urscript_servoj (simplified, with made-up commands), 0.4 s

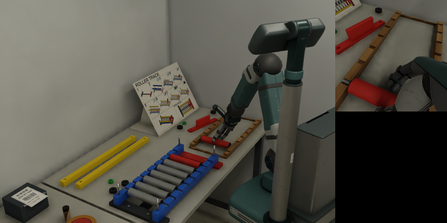R joints 23 20 125 5 64, 535 -161 37, 37 43 -83, 28 -90 -34, 40, tips 15 19 124, 24 74 126, 7 75 125. Torso joints 499. Base. Camera -640 1078 955, 71 -57 -41, -63 -77 -2
servoj([0.4007, 0.3457, 2.1827, 0.0884, 1.1106])
rq_move(148)
set_thumb([0.015, 0.019, 0.124])
set_index([0.024, 0.074, 0.126])
set_middle([0.007, 0.075, 0.125])
set_torso([0.499])
set_base([0.000, 0.000, 0.0000])

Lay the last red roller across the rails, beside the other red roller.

servoj([0.3953, 0.3638, 2.1963, 0.0569, 1.1150])
set_base([0.000, 0.000, 0.0002])
